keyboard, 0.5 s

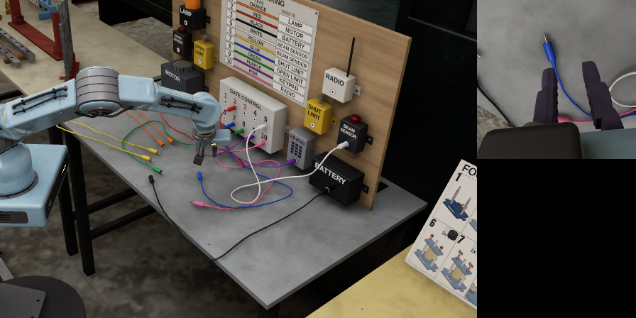R -56 907 1417, 1 94 33, 99 -4 10, 24. Base. Camera 1004, 3 55 84, 100 -5 0

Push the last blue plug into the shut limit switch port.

> a13 f16 s19 k1 q4 j2
